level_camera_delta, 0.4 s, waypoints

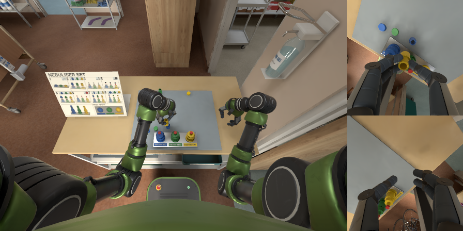R 288 660 354, 0 100 0, 70 0 -72, 33, tips 0 -25 146, 12 25 147, -12 25 147. L -40 659 348, -5 100 -3, 87 6 49, 10, tips 0 14 144, 12 -13 146, -12 -14 146. Base. Head 0 60. Camera 1652, 0 87 50, 100 0 0

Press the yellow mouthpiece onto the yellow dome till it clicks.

R500500500500500500499t500500500i500500500m500499500 L609496464499503501490t500485494i500513495m500514494 B500500500 E500500
